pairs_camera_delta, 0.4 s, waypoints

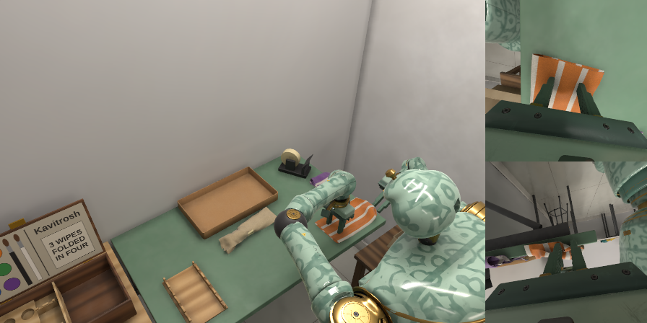R 510 174 1466, -70 71 -6, 57 52 -64, 18. L 331 230 1389, 5 77 64, -58 -50 65, 44. Base. Camera 1087, -4 -77 -64

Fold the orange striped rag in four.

R: position x=-3 y=+2 z=+0 grip=-8 | L: position x=+0 y=+0 z=+0 rotation rx=+0.1 ry=+0.0 rz=+0.0 grip=+10 | base forward=+0 left=+0 turn_left=+0.0
